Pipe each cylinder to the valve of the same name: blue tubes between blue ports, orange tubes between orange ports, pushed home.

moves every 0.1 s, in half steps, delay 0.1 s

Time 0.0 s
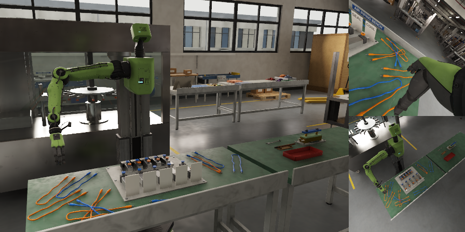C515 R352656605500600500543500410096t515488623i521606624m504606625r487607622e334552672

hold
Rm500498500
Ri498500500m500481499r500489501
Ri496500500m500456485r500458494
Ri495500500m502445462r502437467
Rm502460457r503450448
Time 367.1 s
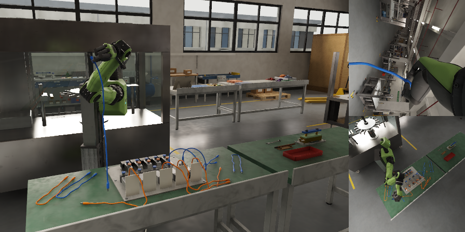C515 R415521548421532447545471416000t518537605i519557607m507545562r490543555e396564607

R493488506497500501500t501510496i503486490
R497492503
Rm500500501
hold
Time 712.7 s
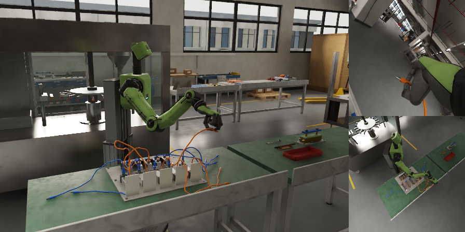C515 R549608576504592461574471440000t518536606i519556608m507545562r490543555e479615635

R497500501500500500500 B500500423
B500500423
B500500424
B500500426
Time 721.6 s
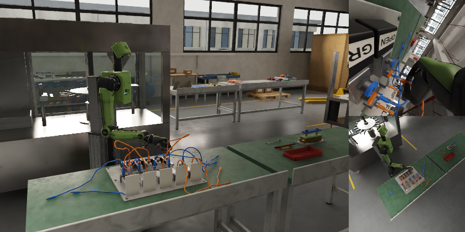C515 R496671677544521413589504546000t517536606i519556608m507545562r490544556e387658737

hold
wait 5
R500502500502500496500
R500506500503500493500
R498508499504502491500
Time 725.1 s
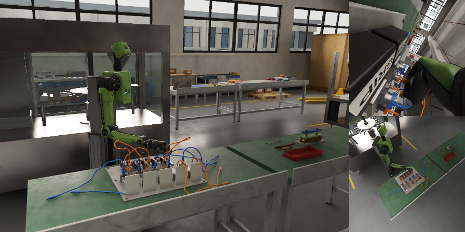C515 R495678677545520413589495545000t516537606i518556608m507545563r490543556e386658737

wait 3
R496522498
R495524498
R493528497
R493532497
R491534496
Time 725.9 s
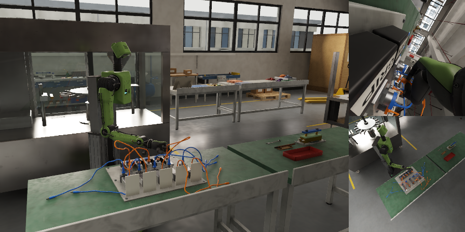C515 R495678677545520413589494545000t515537605i518557608m507545563r490543556e386658736

R491536496
R490538498
R490538498
hold
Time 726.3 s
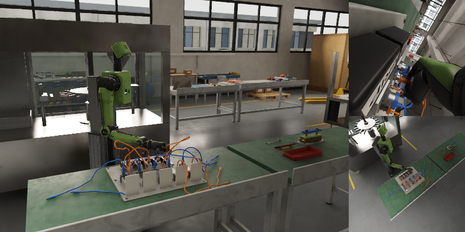C515 R495679677545519413589494545000t514538605i518557608m507545563r490543556e386658736

hold
hold
hold
hold
R495520498
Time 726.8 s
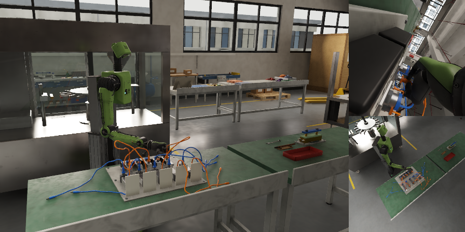C515 R495680677545520413589494545000t514539605i518558608m507545563r490543556e386658736

R496512498503500508500
R498506499502500505500
R500502500
R500502500
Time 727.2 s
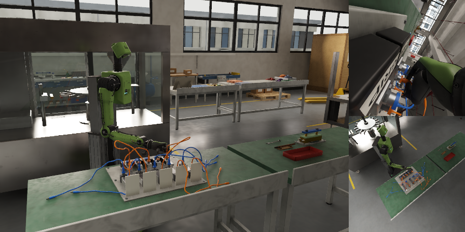C515 R495680677545522413589495545000t515538605i518558608m507545563r490543556e386658737

R500500500
hold
hold
Rt505522483i506475481
Rt504518487i505478485m500501498r500501498
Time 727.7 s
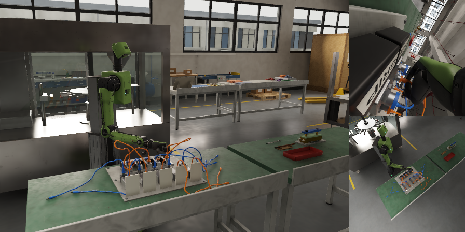C515 R495679677544522413589496545000t516538605i518557608m507545563r490543556e386658737

Rt504514490i504482488
Rt503513492i503484490r500501499
Rt504516489i504482488m500499501r500500501
R498502499t504519487i504480486
Rt503516490i503483489
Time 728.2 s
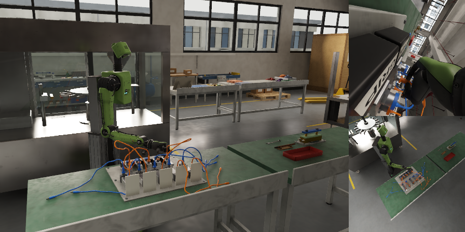C515 R495679677545522413589496545000t516537605i519557608m507545562r490544555e386658737

Rt501506497i501494497m500501499r500500499
Rt500499500i500501500
Rt500498500i500502500
Rt500496500i500503500
Rt500495501i500503499
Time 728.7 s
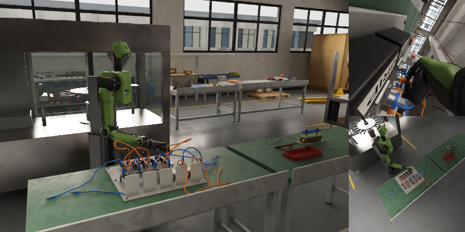C515 R495680677544522413589496545003t515535605i519560609m507546561r490544554e386658737

Rt501494501i499506499m500499505r500498505
Ri499506499m500496508r500497507
Rt502498500i499503500m499499507r500499507
Rm499500506r500499506
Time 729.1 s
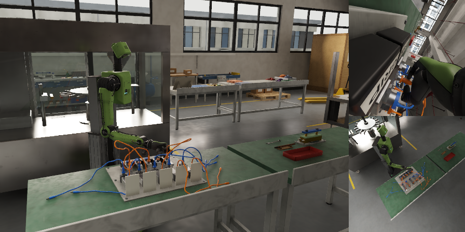C515 R495680677544522413589496545010t516529606i518566607m507543567r490541560e386658737

R499498502i500499500m500500506r500499505
R494492513
R487484525m500500502
R484466532500498496500m500500501r500500501
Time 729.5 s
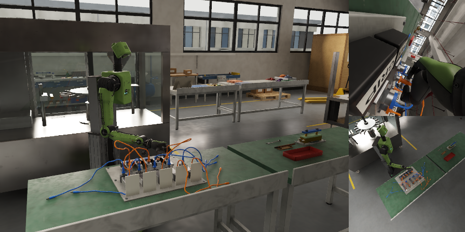C515 R494678679545522413589496545010t517529606i518565608m506543573r490540565e384658739

R484450532498498490500
R486442527495498487500
R488440521496500485500
R493444515495500487500
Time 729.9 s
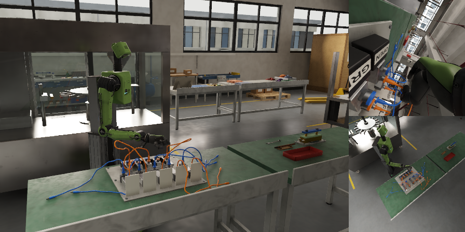C515 R491667685547517413588490546010t517529606i518565608m506543574r490540566e380658743

R496450509494500489500
R498462505496500489500
R498474504497500492500
R499488502
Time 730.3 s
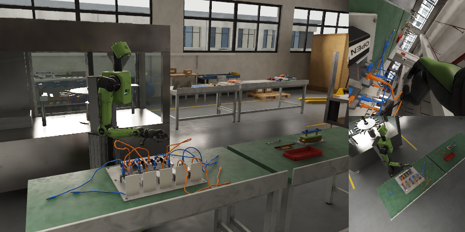C515 R490657687548510413587484547010t517529606i518565608m506543574r490540566e378658746

hold
R500500500
hold
R500498500
R497492501507500494500t500503499i500497499r500500499
R496486500514498489500t500500501i500499500r501500500
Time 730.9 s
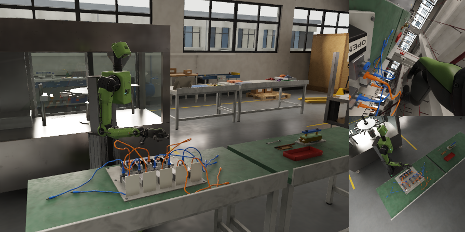C515 R490655687549510413587482547009t517530606i518565607m506543574r490540566e378658746

R494478499523498484500t501504499i501496499m500500499r500500499
R494472499527496479500t500499501i500500501m500500501r500500501
R493470501529496478500m500500501
R492470503529494478500
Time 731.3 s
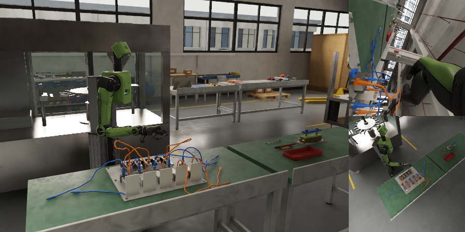C515 R488650687553519418581461543007t518531606i518563608m507543574r490540566e375658743

R492468503529494480500t500499500
R493468501529492480500
R493468501529492480500
R492470503529490480500
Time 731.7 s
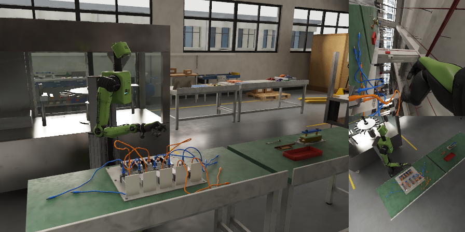C515 R487644688561528426571440536008t517530606i518564608m507543575r490540566e372657738

R494472504525490483500
R496474505522492486500
R497480503517494490500
R497486503512494492500
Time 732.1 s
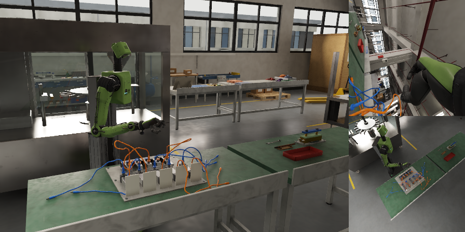C515 R486638689569533436562427529008t517530606i518564608m507543575r490540566e369656733

hold
hold
R502500501500500500500
hold
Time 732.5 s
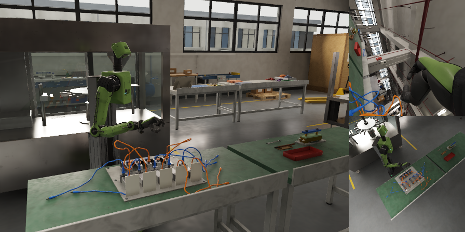C515 R486637689571533437560425528008t517530606i518564608m507543575r490540566e369656732

hold
B505500504
B513500511
B522500520
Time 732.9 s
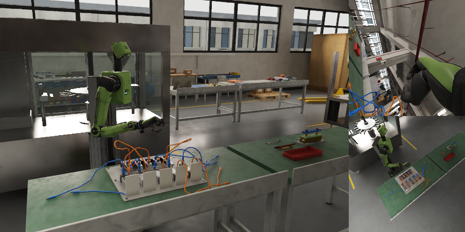C515 R487637690571532438559425529008t517530606i518564608m507543575r490540566e370656732

B530501529
B539501536
B546502541
B552502546
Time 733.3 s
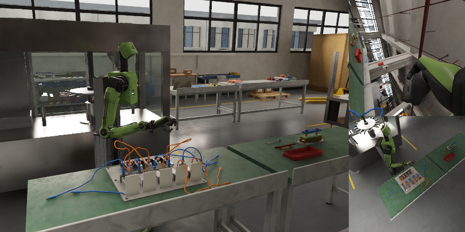C515 R514637695578533446556425535008t517530606i518564608m507543575r490540566e393656724

B558503551
B562503555
B565504558
B567504559
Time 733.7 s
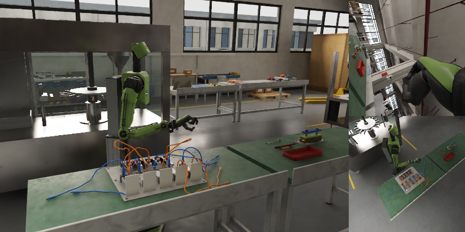C515 R549637706585533458550425543008t517530606i518564608m507543575r490540566e420656718

B568504559
B568504560
B566504559
B564504556
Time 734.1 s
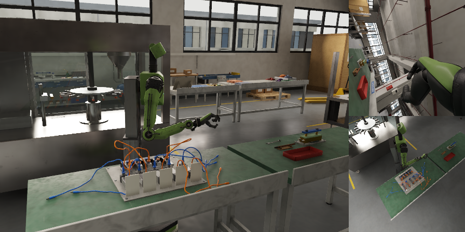C515 R595638731592533477540425552008t517530606i518564608m507543575r490540566e472656717

B560503552
B555503547
B549502543
B542502536
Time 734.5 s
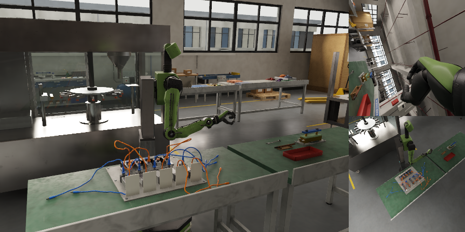C515 R623638753594533489533425557008t517530606i518564608m507543575r490540566e498656720

B534501529
B526501522
B516501515
B508501508
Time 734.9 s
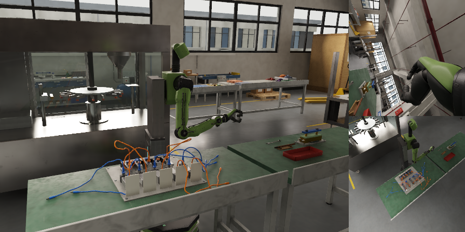C515 R639638769594533497528425560008t517530606i518564608m507543575r490540566e521656726

hold
hold
hold
hold
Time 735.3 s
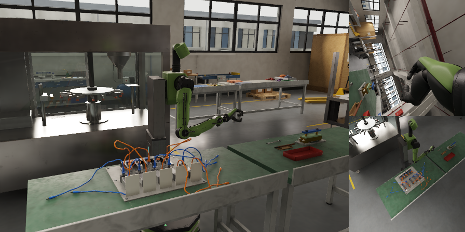C515 R638637769594533498527425560008t517530606i518564608m507543575r490540566e521656726

R503502488501494498500 B500500500
R501504472501486494500
R501506454501478494500
R500508445502470496500
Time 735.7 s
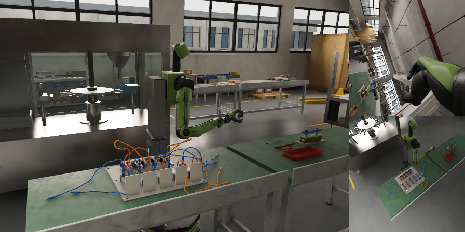C515 R639638764595530507519424562008t517530606i518564608m507543575r490540566e524651712

R499510443501466498500
R497510442499464502500
R496510441499466508500
R493512438496468514500
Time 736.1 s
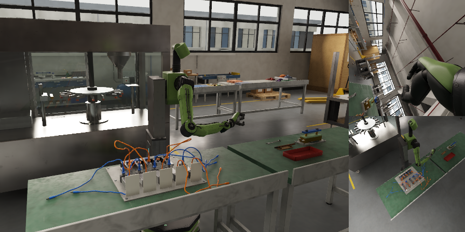C515 R638640752589532532503424565008t517530606i518564608m507543575r490540566e531634687

R490514434496470518500
R489512432497470521500
R485512430498474523500
R483512429497476527500
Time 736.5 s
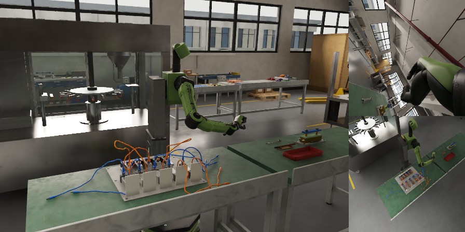C515 R635643739576543549500426567008t517530606i518564608m507543575r490540566e536619676

R481512426496480529500
R480512423497482531500
R479512420496486533500
R477510420495490535500
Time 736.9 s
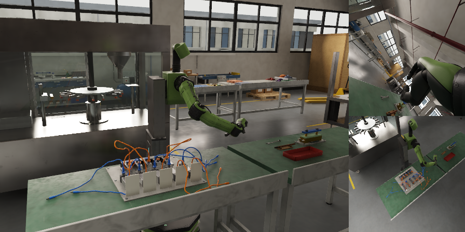C515 R629647720553562558508428569008t517530606i518564608m507543575r490540566e542601668

R475510419497492536500
R475508419496496538500
R475508419494500537500
R474508421494502537500
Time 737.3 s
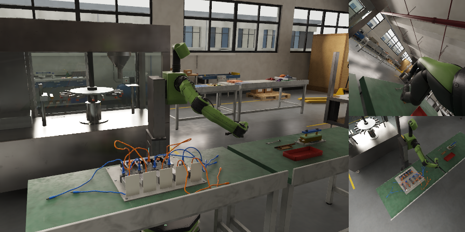C515 R623649704534574558523434571008t517530606i518564608m507543575r490540566e544593666

R473508422495506535500
R473506422493508534500
R474506425493510534500
R473506427492514533500
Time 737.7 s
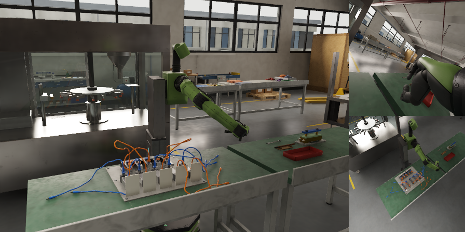C515 R617651687516583554543445572008t517530606i518564608m507543575r490540566e547587665

R473508429492516533500
R474506431492518532500
R476506432491520529500
R476508432490522528500
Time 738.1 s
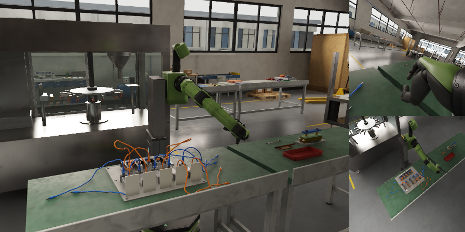C515 R610653671502588548564462567008t517530606i518564608m507543575r490540566e548583665

R474508436490524526500
R475510438490524526500
R475510438489526524500
R477510439490526522500
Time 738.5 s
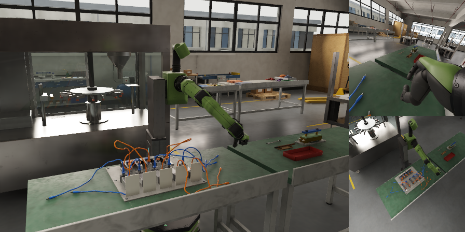C515 R604655656492590542581481556008t517530606i518564608m507543575r490540566e549582665

R475514443488528521500
R476516446489530519500
R477518448490530517500
R476520450490530517500
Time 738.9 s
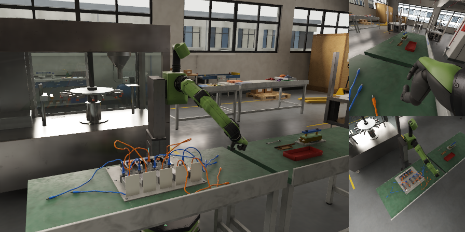C515 R598658643487591538593498537008t517530606i518564608m507543575r490540566e547583665

R477522453491532516500
R478526457492534514500
R479530460492534512500
R479532464492534512500
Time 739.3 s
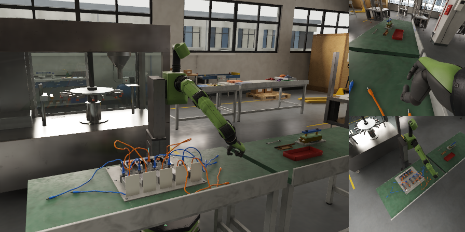C515 R592664632485592536599512509008t517530606i518564608m507543575r490540566e544584664

R480536467493534510500
R480538471492534508500
R479540473493536506500
R480542476494536504500
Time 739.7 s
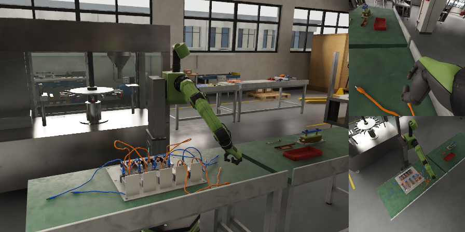C515 R588673625489593536597518482008t517530606i518564608m507543575r490540566e540586664

R479542478494536504500
R480542480494536504500
R481542483495536502500
R483538484496534500500
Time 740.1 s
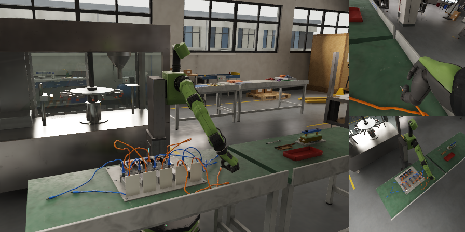C515 R584682621496594534587520456008t517530606i518564608m507543575r490540566e535589664

R490522489496522500500
R497508497
hold
hold
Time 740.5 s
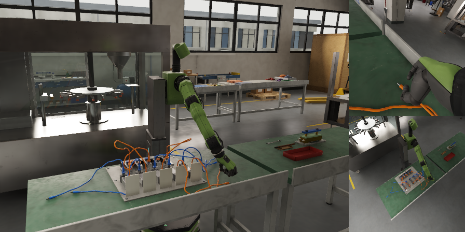C515 R582685620499594533583519447008t517530606i518564608m507543575r490540566e534590664

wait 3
R499498502
hold
hold
R492516494498516499500
R485530489496530498500
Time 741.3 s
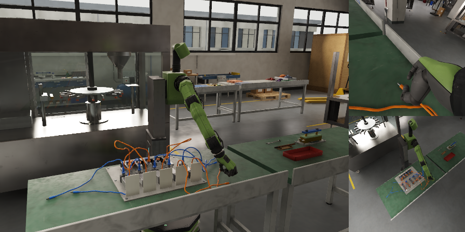C515 R582685620499594533583519447008t517530606i518564608m507543575r490540566e534590664

R483532488495532498500
R485528489495528498500
R488520492496522498500
R494512495496516498500
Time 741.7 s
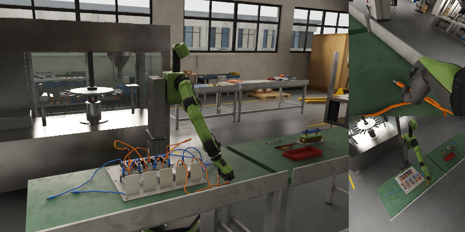C515 R579692617508595529570516430008t517530606i518564608m507543575r490540566e530592664

R497506497
hold
hold
hold
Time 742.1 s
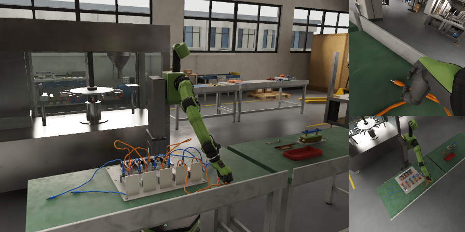C515 R578693616510596527564514425008t517530606i518564608m507543575r490540566e529593664

hold
R498496504506504501500
R499492506511506500500
R511486505510508498500
R525484502505508498500
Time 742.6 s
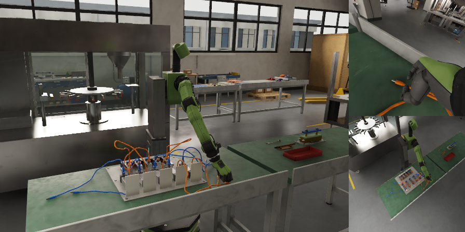C515 R579692617511594531562518424008t517530606i518564608m507543575r490540566e529593664

R522492501496500500500
R509502500488494503500
R502504501489492506500
R499500502492494508500
